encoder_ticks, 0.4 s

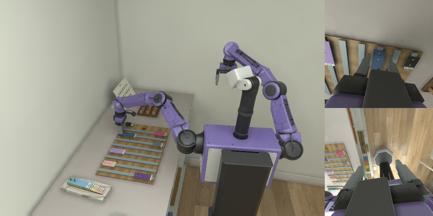R joints 146 -11 47 44 30 -132 89, 490 30 1268, 0 0 -100, 0 -100 0, 94. L joints 114 25 -54 61 66 -77 37, 444 674 902, 0 0 -100, 99 -12 0, 47. Torso joints 729. Base. Camera -972 280 1998, 84 7 -54, 9 -100 1
3714,1924,2579,2545,2394,550,3058,94,3341,2331,1433,2741,2804,1167,2467,47,729,0,0,2048

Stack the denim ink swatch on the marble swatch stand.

3713,1923,2579,2543,2395,548,3059,94,3330,2337,1441,2732,2805,1173,2467,47,729,0,0,2048
